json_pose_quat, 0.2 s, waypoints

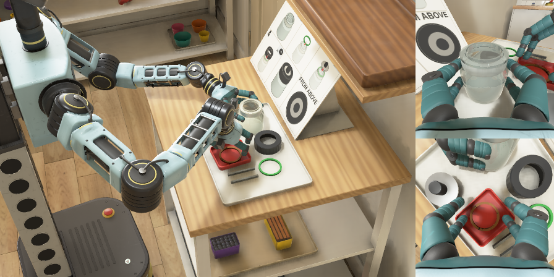R 491 -262 45, 31 31 -90, 71 -71 0, 66, tips 19 -41 131, 19 41 131, -19 42 131, -19 -41 131. L 586 -179 48, 37 -90 -21, -92 -38 0, 66, tips 19 40 131, 19 -42 131, -19 -45 131, -19 43 131. Camera -4 -1359 1222, 26 67 -69, 92 -40 -5
{"right": {"position": [0.491, -0.262, 0.045], "rotation": [0.088, -0.900, -0.373, -0.208], "gripper": 0.066, "thumb": [0.019, -0.041, 0.131], "index": [0.019, 0.041, 0.131], "middle": [-0.019, 0.042, 0.131], "ring": [-0.019, -0.041, 0.131]}, "left": {"position": [0.586, -0.179, 0.048], "rotation": [0.351, 0.646, -0.431, 0.523], "gripper": 0.066, "thumb": [0.019, 0.040, 0.131], "index": [0.019, -0.042, 0.131], "middle": [-0.019, -0.045, 0.131], "ring": [-0.019, 0.043, 0.131]}}

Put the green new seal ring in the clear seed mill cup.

{"right": {"position": [0.493, -0.265, 0.053], "rotation": [0.084, -0.900, -0.378, -0.199], "ring": [-0.019, -0.042, 0.131]}, "left": {"position": [0.587, -0.179, 0.047], "rotation": [0.346, 0.649, -0.430, 0.523], "gripper": 0.052, "thumb": [0.018, 0.007, 0.124], "index": [0.024, 0.008, 0.111], "middle": [-0.014, 0.011, 0.112], "ring": [-0.015, -0.009, 0.112]}}
